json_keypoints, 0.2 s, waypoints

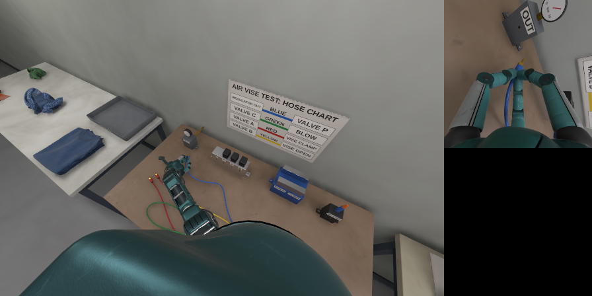R 421 468 65, 87 15 -48, 38 -81 45, 3, tips 0 -11 152, 5 3 151, -10 6 153. Base. Camera 94 39 841, 52 30 -80, 51 -86 0
{"arm": {"points": [316.7, 450.2, 122.0, 416.3, 477.3, 59.7, 425.2, 458.5, 70.1], "thumb": [0.0, -11.4, 152.5], "index": [5.4, 3.1, 150.6], "middle": [-10.5, 6.0, 152.6]}, "base": [0.0, 0.0, 0.000]}

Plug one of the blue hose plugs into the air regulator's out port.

{"arm": {"points": [316.0, 466.8, 122.9, 416.3, 490.0, 60.5, 423.6, 473.6, 69.3], "thumb": [0.0, -7.5, 150.4], "index": [4.7, 2.6, 150.0], "middle": [-4.8, 2.2, 149.6]}, "base": [-0.1, 0.0, 0.000]}
